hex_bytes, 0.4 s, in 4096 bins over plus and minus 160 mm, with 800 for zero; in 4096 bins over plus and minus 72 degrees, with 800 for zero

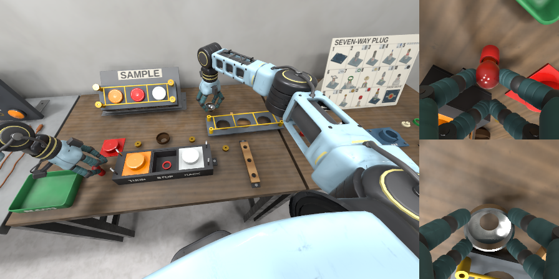R 2 480 551, 0 100 0, 90 0 43, 36, tips 18 -26 130, 19 26 131, -19 27 130, -19 -26 130. L -374 474 249, 29 94 19, -67 6 74, 16, tips 19 15 129, 19 -18 130, -19 -4 131, -19 5 131. Base. Camera 528, 0 80 59, 100 0 0

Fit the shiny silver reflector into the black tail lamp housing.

5EA4A859A8048025EECFC800800800800800800800800800800800800800800800800800800FC8800800800800800800800800800800800800800800800
